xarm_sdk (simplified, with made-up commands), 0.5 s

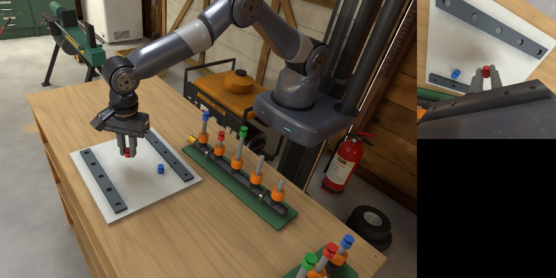R 688 -59 64, 0 0 -100, 65 -76 0, 18. Base. Camera 920 518 577, -53 -59 -60, -79 61 10
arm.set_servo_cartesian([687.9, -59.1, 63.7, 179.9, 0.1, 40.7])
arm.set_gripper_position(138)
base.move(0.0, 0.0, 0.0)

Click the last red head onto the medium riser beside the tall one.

arm.set_servo_cartesian([614.8, 24.8, 116.9, 180.1, 0.2, 42.7])
arm.set_gripper_position(0)
base.move(-0.1, -0.2, 0.0)
